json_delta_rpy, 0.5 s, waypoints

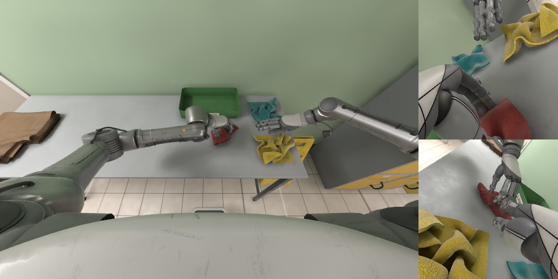R 526 -351 864, 1 12 -99, 21 97 12, 39, tips 30 105 101, 29 155 105, 5 166 110, -19 157 106. L 562 -78 832, 8 -15 -98, -40 90 -17, 42, tips 14 -22 134, 25 -80 135, 7 -80 135, -11 -80 131. Base. Head 0 57. Camera 124 -2 1454, 54 0 -84, 0 -100 0

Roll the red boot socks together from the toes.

{"right": {"position": {"x": 0.2, "y": 0.2, "z": 0.3}, "thumb": {"thumb_x": -0.2, "thumb_y": -0.9, "thumb_z": 0.8}, "middle": {"middle_x": -0.2, "middle_y": -0.6, "middle_z": 0.5}, "ring": {"ring_x": 0.0, "ring_y": 0.0, "ring_z": 0.1}}, "left": {"position": {"x": 1.4, "y": -2.7, "z": 5.8}, "rotation": {"roll": 3.1, "pitch": 2.0, "yaw": 0.6}, "grip": 0.39, "thumb": {"thumb_x": 0.0, "thumb_y": -0.8, "thumb_z": -0.2}, "index": {"index_x": -0.1, "index_y": 0.6, "index_z": -0.1}, "middle": {"middle_x": 0.0, "middle_y": 1.0, "middle_z": 0.0}, "ring": {"ring_x": 0.0, "ring_y": 4.0, "ring_z": 0.0}}, "head": {"pan": 0.1, "tilt": 0.0}}
